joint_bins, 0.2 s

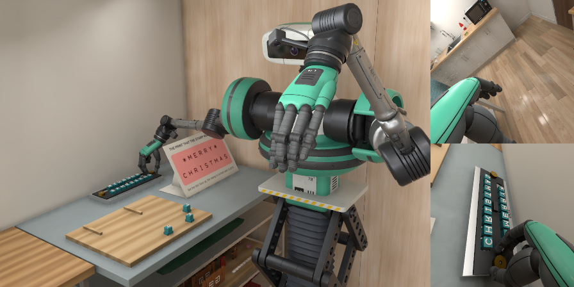R joints -50 44 91 34 88 -75 -80, -104 -794 40, 0 0 -100, 89 -45 0, 22, tips 16 25 125, 24 61 125, 6 61 126, -10 40 66, -21 39 60. L joints 90 30 -31 77 46 -113 21, 562 248 494, 0 0 -100, -100 0 0, 96, tips 15 12 123, 21 -106 124, 4 -106 125, -13 -107 122, -28 -104 102. Torso joints 344. Base. Camera 1192 578 728, -75 -59 -29, -61 79 -3

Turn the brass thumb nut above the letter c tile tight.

129 127 128 130 128 129 130 45 128 128 128 128 126 128 128 130 128 128 128 128 128 128 128 128 128 128 128 128 128 128 255 128 128 128 128 128 128 128 128 128 128 128 128 128 128 128 128 128 128 128
